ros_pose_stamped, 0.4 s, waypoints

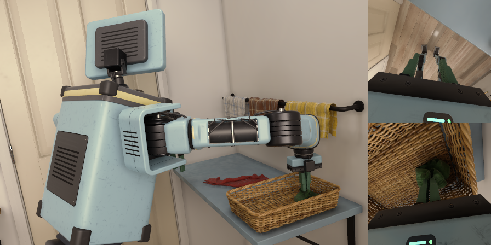R 554 -415 873, -2 0 -100, 81 -59 -1, 4. L 346 49 942, 1 0 -100, -12 -99 0, 49. Base. Camera -435 -911 1352, 65 74 -17, 73 -67 -13
right_pose: {position: {x: 0.5539, y: -0.4154, z: 0.8730}, orientation: {x: -0.891, y: -0.455, z: 0.007, w: 0.005}}
right_gripper: {position: 0.0042}
left_pose: {position: {x: 0.3463, y: 0.0490, z: 0.9418}, orientation: {x: 0.998, y: -0.062, z: 0.004, w: 0.001}}
left_gripper: {position: 0.0490}
base: {forward: 0.0000, left: 0.0000, turn_left: 0.000}

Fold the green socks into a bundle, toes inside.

right_pose: {position: {x: 0.5598, y: -0.4208, z: 0.8650}, orientation: {x: -0.889, y: -0.458, z: 0.004, w: 0.003}}
right_gripper: {position: 0.0065}
left_pose: {position: {x: 0.3465, y: 0.0495, z: 0.9418}, orientation: {x: 0.998, y: -0.061, z: 0.004, w: 0.004}}
base: {forward: 0.0008, left: 0.0000, turn_left: 0.000}
